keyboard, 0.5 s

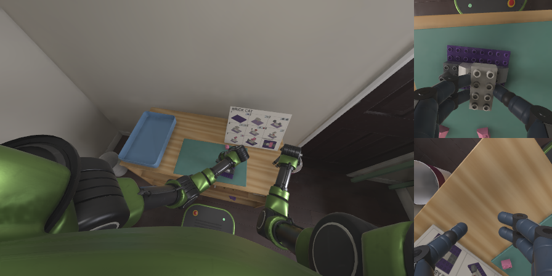R 464 839 337, 0 100 0, -77 0 -63, 42, tips 0 -30 145, 12 29 146, -12 29 146. L 116 891 327, 3 100 -2, -95 4 32, 25, tips 0 21 144, 12 -22 147, -12 -22 146. Base. Camera 984, 0 85 52, 100 0 0

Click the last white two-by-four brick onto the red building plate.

R> x1 L> a1 f7 x15
